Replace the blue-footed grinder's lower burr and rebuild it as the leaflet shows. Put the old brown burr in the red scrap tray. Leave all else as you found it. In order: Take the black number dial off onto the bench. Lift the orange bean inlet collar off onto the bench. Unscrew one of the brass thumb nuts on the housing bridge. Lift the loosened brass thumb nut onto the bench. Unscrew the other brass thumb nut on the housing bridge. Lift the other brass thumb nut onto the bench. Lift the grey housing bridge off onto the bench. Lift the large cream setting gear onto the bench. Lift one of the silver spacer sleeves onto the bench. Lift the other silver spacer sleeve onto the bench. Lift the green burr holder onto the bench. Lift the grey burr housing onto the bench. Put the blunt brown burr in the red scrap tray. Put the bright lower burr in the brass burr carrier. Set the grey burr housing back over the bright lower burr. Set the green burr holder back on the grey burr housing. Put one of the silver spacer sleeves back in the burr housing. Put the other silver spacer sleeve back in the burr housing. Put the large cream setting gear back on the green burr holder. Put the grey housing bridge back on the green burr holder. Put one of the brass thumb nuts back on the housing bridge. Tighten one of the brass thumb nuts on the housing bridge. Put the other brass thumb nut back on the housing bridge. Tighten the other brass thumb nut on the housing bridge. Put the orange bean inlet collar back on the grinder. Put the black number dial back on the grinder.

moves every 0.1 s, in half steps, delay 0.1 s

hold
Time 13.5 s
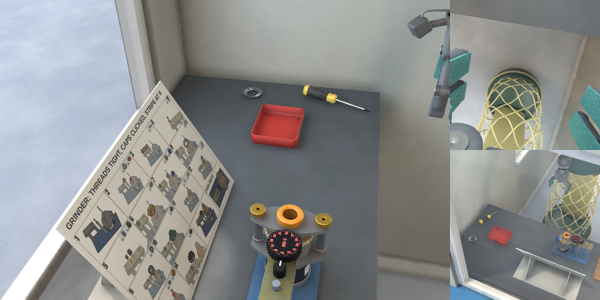C539 R583608414500600500538500592112e675472420

Re498500510
Re498500526
hold
hold
hold
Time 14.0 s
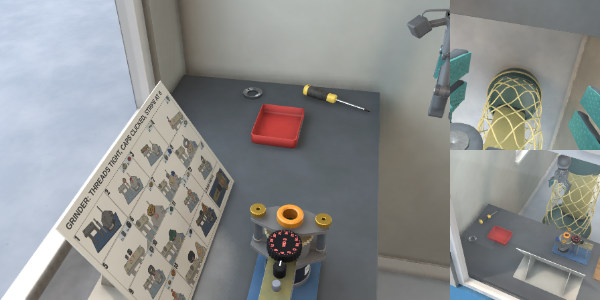C539 R583608414500600500539501592112e674472424

hold
hold
hold
B501500503
B505500514
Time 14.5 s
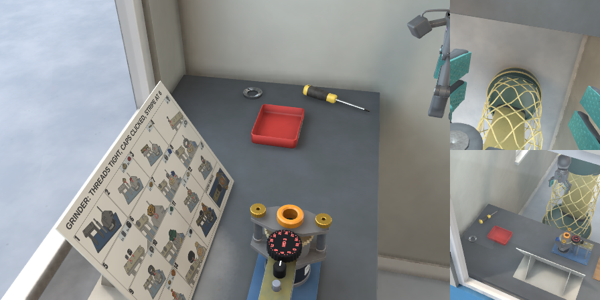C539 R583608414500600500538501592112e674472424

B511500531
R494502497 B517501548
R495502495 B520501559
B522501562
R503498496 B521501560
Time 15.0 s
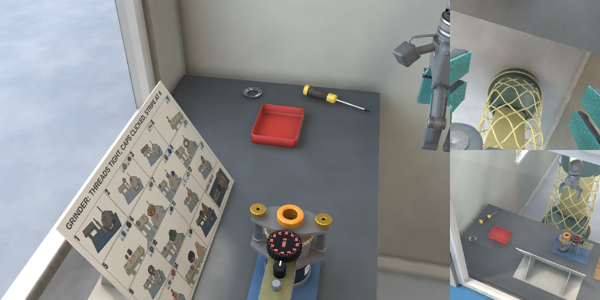C539 R569609388500600500522501598112e658472414

B518501553
B514501539
R502500502 B508500520
hold
R505496507
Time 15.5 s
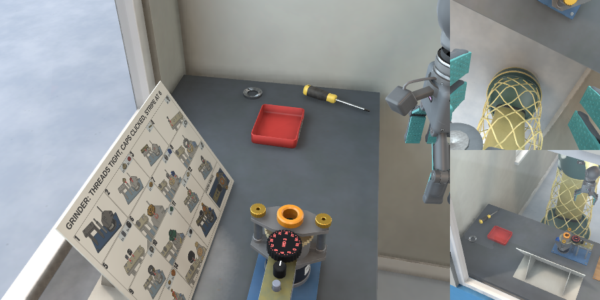C539 R563609370500600500510500600112e647472406

hold
hold
hold
hold
hold
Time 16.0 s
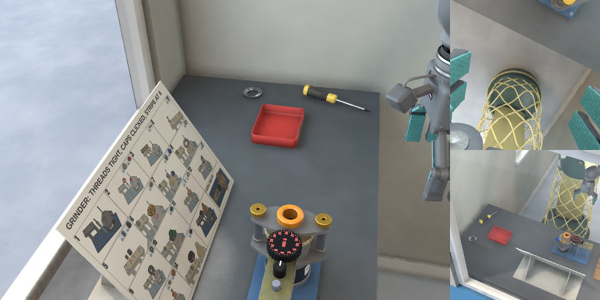C539 R563609371500600500510500600112e647472407

hold
hold
R488510500500512500500e486508502
R477518502500526500500e471516505
R469522503500534500500e465520506
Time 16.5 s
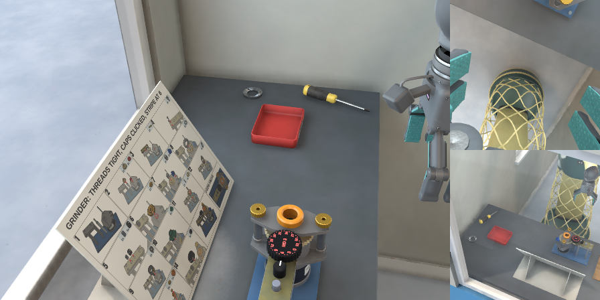C539 R561610371500600500519500598112e644474407

R467524505500536500500e465522506
R467524505502536500500e465522506
R467522503502536500500e465522504
R465522502500536500500e471522491
R465522504500536502500e477522480
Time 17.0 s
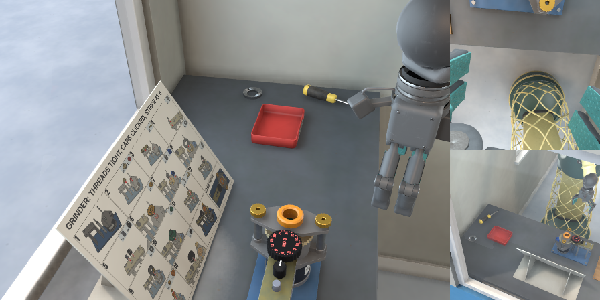C539 R551617373501600500551499586112e635480408

R465520502500534502500e478522488
R465518502500534502500e472522499
R465518504500536500500e472522495
R463518504500536500500e472524495
R463518502500534502500e471524503
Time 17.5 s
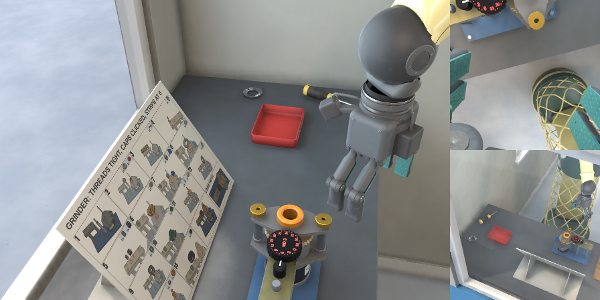C539 R542622374501600500577500564112e627486406

R465518502500534502500e470524509
R465518504500536502500e470526509
R465518504500536500500e474526500
R463518504500536500500e474526498
R463518502502536502500e471528501
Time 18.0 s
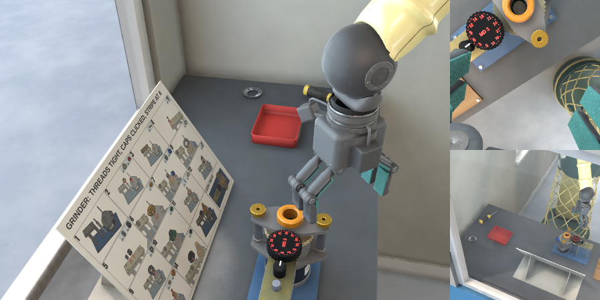C539 R532627375501600500594499534112e619494407

R465520502502534502500e476526498
R467522505500534500500e474528498
R467522503500536500500e475528502
R465522502500536502500e476530498
R467522503500536502500e476530498
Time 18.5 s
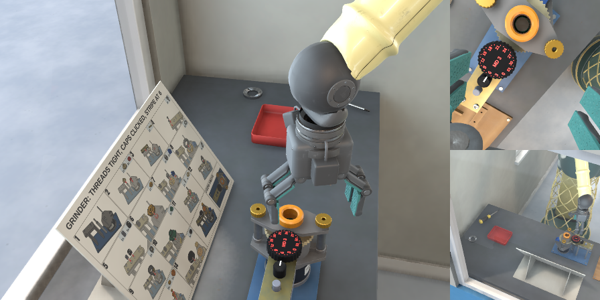C539 R522633376500600500600500501112e612502407

R469522503500534502500e475530504
R469524503500534502500e476530500
R473522504500530500500e480528501
R484512501500516500500e488516502
Re496504501
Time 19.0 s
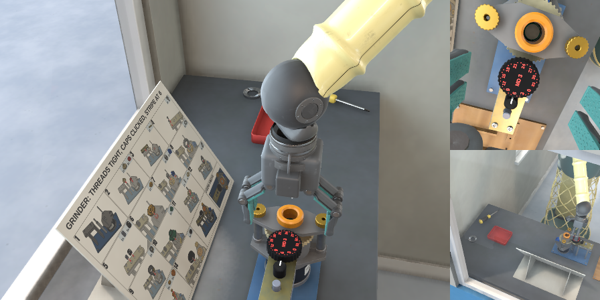C539 R515639377501600500597499474112e607509408

hold
hold
R497512493500500502460
R496526489500500502460
R496536487500498500460e487524494
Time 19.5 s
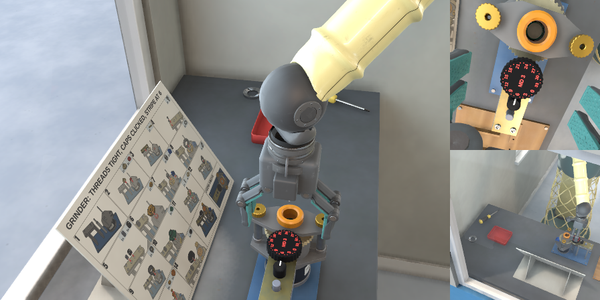C539 R514641376500600500597500474096e606510407

R498536489502498500473e481526507
R499530496e483520516
R500522500e487514516
R500514500e492510509
Re497504504
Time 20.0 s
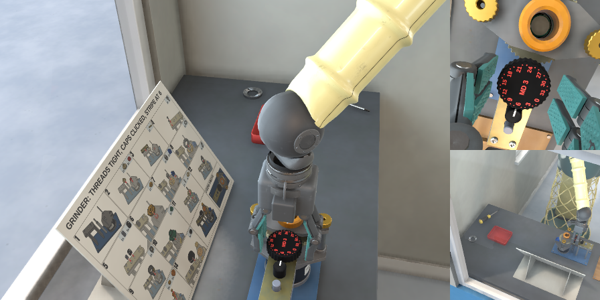C539 R514648374500600501597501475070e602516409

hold
R500500500498500500460
R500500500498500500460
R500500500500500500460
R502500498500500500460
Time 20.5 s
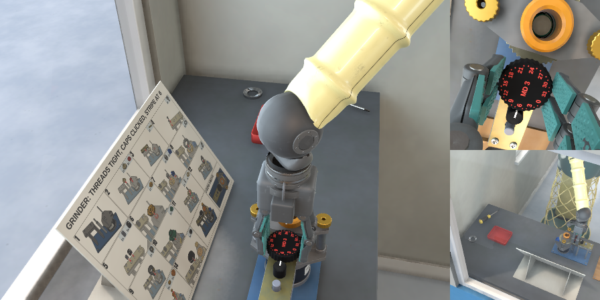C539 R514648374499600500597500475054e602516410

R502498498500500500490
R502490500500500500490
R502480500500500500490
R502462498
R504458501
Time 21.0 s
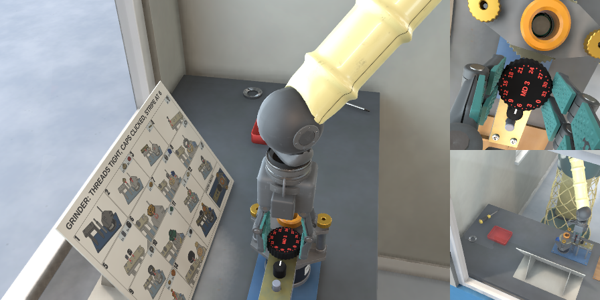C539 R514644374499600500597501475054e603513410

R508460511
R518468527
R532472550
R548476567
R554488578e530452552
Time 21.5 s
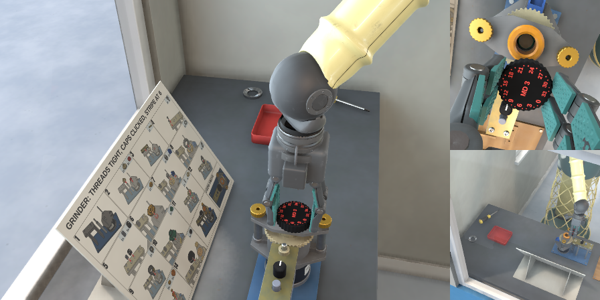C539 R521636384499600500597501475054e610503416

R557504582e524462555
R555522582e518474550
R554534580e511484544
R553548575500502498500e502496539
R548558569e494504536
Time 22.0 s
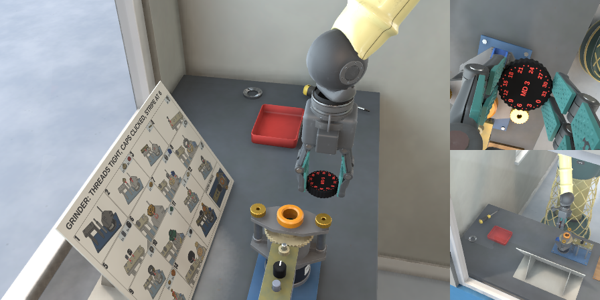C539 R536643406499600499597500475054e614496429

R542568564e487516530
R539572557502500500500e482522525
R538580553
R535582548
R531588546
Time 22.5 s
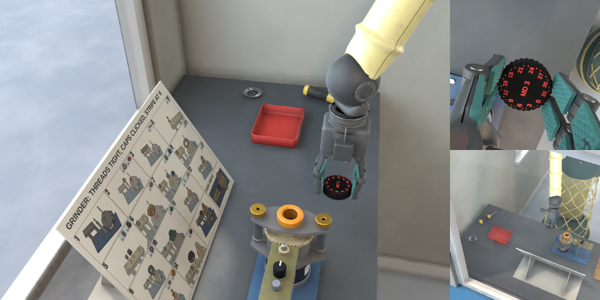C539 R546664421500600500597500474054e608503437

R526584539
R521574530
R517560521
R508546511e479534507
R503536505
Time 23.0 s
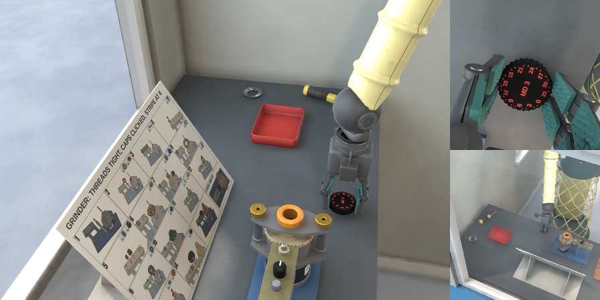C539 R551683429500600500597500474054e600515439

R500522500
R502512498
R502506498
hold
hold
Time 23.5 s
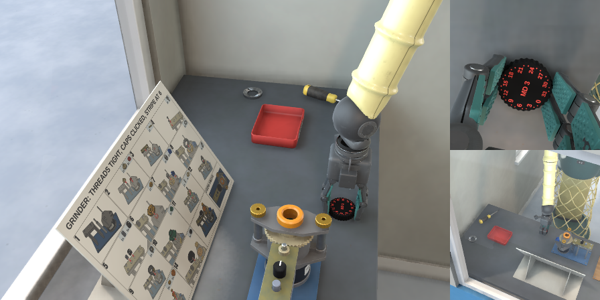C539 R551685429499600500597501474054e599517439

R502506500500502500515
hold
R500506500500500500500
hold
R500490498
R502474498
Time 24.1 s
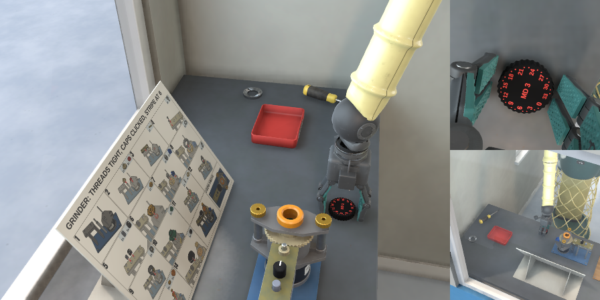C539 R551686429500600500597500474069e599517439

R500462498500500500485
R495454493
R488444486
R480430476
R473420467e531456495
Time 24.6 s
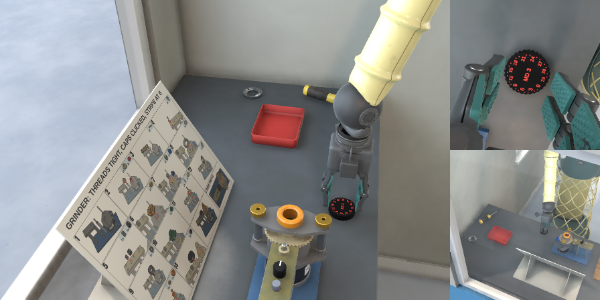C539 R550674427499600500597501474054e605508438

R468416460e532458493
R464420458e526464488
R459424455500498500500e523470483
R456430448e518480479
R451434441e510488473
